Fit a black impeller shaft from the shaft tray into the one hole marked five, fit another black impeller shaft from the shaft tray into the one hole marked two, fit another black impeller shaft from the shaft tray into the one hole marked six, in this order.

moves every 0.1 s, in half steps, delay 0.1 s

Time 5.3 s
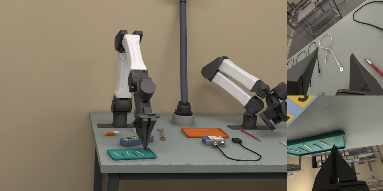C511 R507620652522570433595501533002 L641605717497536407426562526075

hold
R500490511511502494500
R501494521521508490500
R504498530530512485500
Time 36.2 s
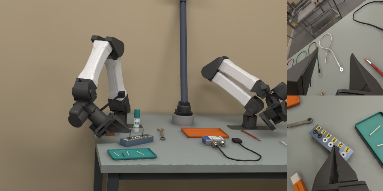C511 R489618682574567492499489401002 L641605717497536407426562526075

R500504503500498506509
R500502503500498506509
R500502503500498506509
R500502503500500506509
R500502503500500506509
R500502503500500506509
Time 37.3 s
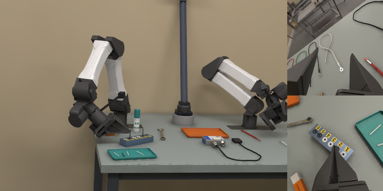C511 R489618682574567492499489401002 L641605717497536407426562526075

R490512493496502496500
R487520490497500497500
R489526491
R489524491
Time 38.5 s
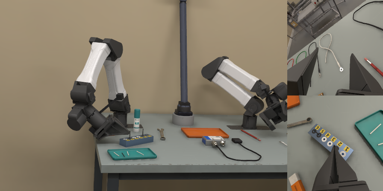C511 R488620682576565492498490401002 L641605717497536407426562526075

hold
hold
hold
hold
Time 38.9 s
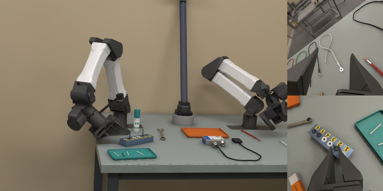C511 R488620682576565492498490401014 L641605717497536407426562526075

hold
R492482494499498501500
R480448497494494506500
R473428493489486511500
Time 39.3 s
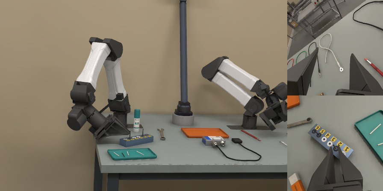C511 R488618681576565492498489401014 L641605717497536407426562526075

R476428487477478520500
R483438483469470525500
R492456480463464528500
R496472476462462529500
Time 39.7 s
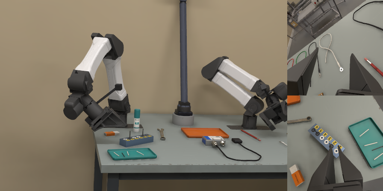C511 R485609677571570490509477403014 L641605717497536407426562526075

R496482470460460531500
R493486467457460534500
R488488465454460534500
R485490462453460535500
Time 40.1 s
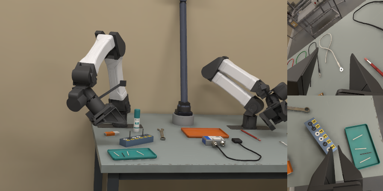C511 R486608673564576490529464411014 L641605717497536407426562526075

R481492460452462536500
R482492459452462536500
R482492459450462535500
R483490457450462535500
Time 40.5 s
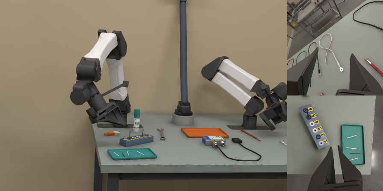C511 R485608669556582486548455425014 L641605717497536407426562526075

R483490457450462535500
R486492457452462536500
R488494459452462536500
R489494457452462536500
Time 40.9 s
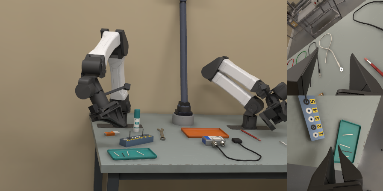C511 R484608665548585479565450443014 L641605717497536407426562526075

R489494457452462536500
R488494456452464536500
R489496457453464538500
R489500457453464538500
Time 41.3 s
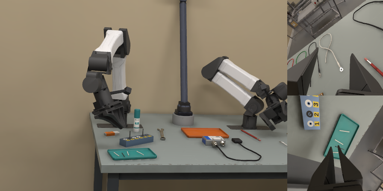C511 R484608659540587470580451464014 L641605717497536407426562526075

R489504460453464538500
R489504460453466538500
R489502457453466538500
R491500456452468539500
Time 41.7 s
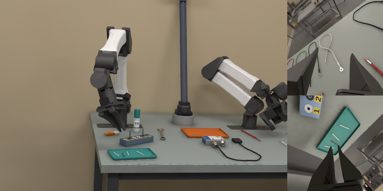C511 R484610655533586460590459486014 L641605717497536407426562526075

R492498452449468539500
R493498453449468539500
R493498453449470539500
R493498453449470539500
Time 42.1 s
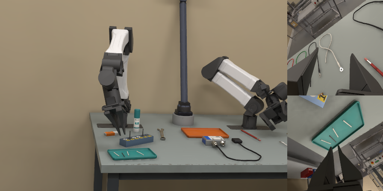C511 R485612651527582449596472506014 L641605717497536407426562526075

R493498456449472539500
R495500458450474538500
R498502460452476536500
R499506465456478532500
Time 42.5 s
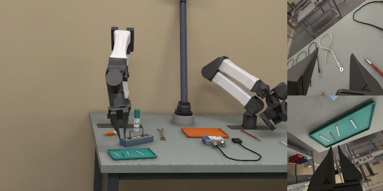C511 R485615648522576439597489521014 L641605717497536407426562526075

R502510473462482527500
R500522480473486521500
R497538489486492514500
R496540493493496510500
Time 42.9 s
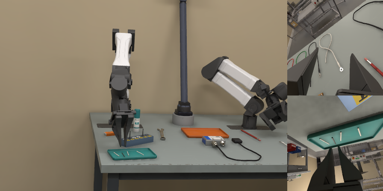C511 R486620647520571433596501529014 L641605717497536407426562526075

R496532493497498506500
hold
R497522500
hold
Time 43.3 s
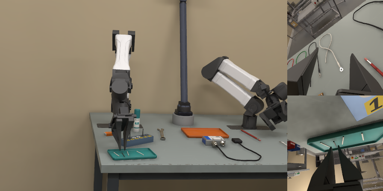C511 R485623646519571432595503530014 L641605717497536407426562526075

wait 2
R500518500
R500522497500500503500
R500528497
R500530500501500501500
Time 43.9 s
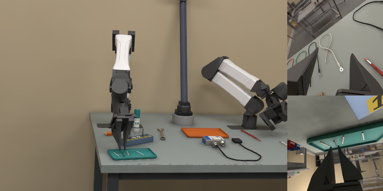C511 R485623646519570431595503530014 L641605717497536407426562526075

R500532506504500501500
R501530507
R501526507
hold
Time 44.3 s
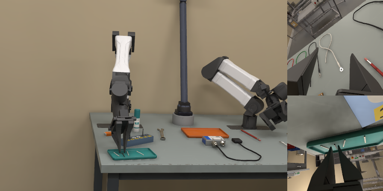C511 R485625646519570431595503530014 L641605717497536407426562526075

hold
hold
R501520507504500501497
hold
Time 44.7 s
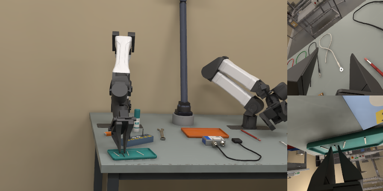C511 R485625646519570431596503529011 L641605717497536407426562526075

R501520507504500501497
hold
R501520507504500501497
hold
